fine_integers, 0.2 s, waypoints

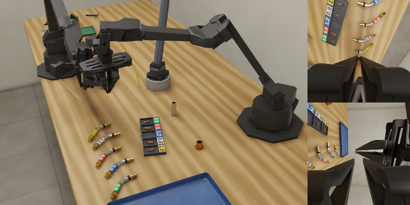R 349 -15 194, 52 85 -8, -1 10 99, 17. L 373 43 192, -7 -15 -99, 85 -52 2, 5. Camera 1176 711 789, -72 -45 -53, -51 86 -5
34924,-1461,19361,4859,19931,18026,1664,37266,4255,19225,26511,14819,-2127,518

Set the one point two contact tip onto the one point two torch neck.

35264,-569,19151,4909,20008,17877,1696,37305,4224,19226,26491,14811,-2110,0
